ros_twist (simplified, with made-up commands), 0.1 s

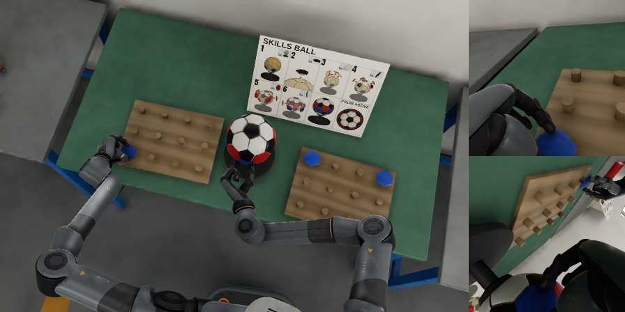R 548 102 942, 96 -25 -9, 22 94 -26, 20, tips 16 21 123, 26 71 125, 6 45 63, -14 43 57. L 580 510 827, 18 -37 -91, -84 -54 5, 20, tips 17 -21 123, 26 -71 125, 6 -45 64, -14 -43 57. Base. Camera 103 66 2334, 32 5 -95, 14 -99 0

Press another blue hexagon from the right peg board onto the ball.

right_twist: {linear: {x: -0.001, y: -0.001, z: -0.009}, angular: {x: -0.05, y: -0.24, z: 0.17}}
right_gripper: {position: 0.005}
right_thumb: {thumb_x: 0.002, thumb_y: -0.010, thumb_z: -0.001}
right_index: {index_x: 0.000, index_y: 0.011, index_z: 0.000}
right_middle: {middle_x: 0.000, middle_y: 0.000, middle_z: 0.012}
right_ring: {ring_x: -0.001, ring_y: -0.012, ring_z: 0.015}
left_twist: {linear: {x: 0.000, y: 0.000, z: 0.000}, angular: {x: 0.00, y: 0.00, z: 0.00}}
left_gripper: {position: 0.005}
left_thumb: {thumb_x: 0.002, thumb_y: -0.020, thumb_z: -0.001}
left_index: {index_x: 0.000, index_y: 0.020, index_z: -0.008}
left_middle: {middle_x: 0.000, middle_y: 0.000, middle_z: 0.000}
left_ring: {ring_x: 0.000, ring_y: 0.000, ring_z: 0.000}
cmd_vel: {linear: {x: 0.000, y: 0.000}, angular: {z: 0.00}}
